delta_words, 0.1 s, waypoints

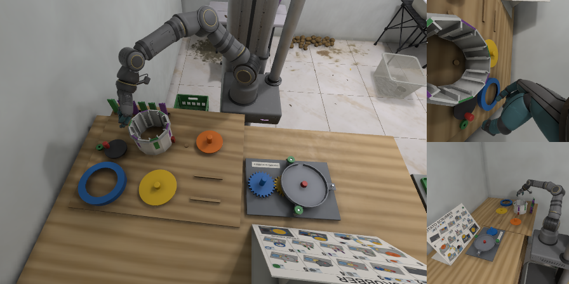R -333 609 475, -61 79 -4, 28 16 -95, 28, tips 12 11 104, 13 68 105, 5 36 62. Base. Camera 1621, 0 85 53, 100 0 0

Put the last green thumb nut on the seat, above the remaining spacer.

R left 107 down 53 near 25 tipnear 8 cw 11 tipleft 4 close 1t500500500i500501500m500500500 B500500500
